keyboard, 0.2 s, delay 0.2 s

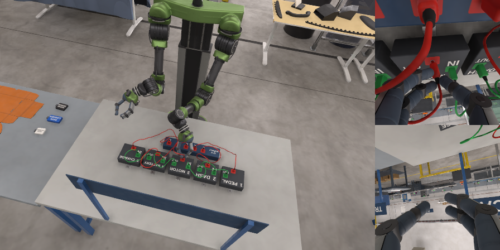R -296 926 802, -40 34 -85, 89 -6 -45, 23, tips 0 -21 146, 12 20 147, -12 19 147. L 70 1114 669, -3 77 -64, 95 -18 -27, 5, tips 0 12 146, 12 -14 147, -12 -7 147. Base. Camera 1203, 6 78 63, 100 -8 0

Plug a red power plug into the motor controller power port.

L> x5 thumb 0 -11 -4 index 0 8 -2 middle 0 4 -3
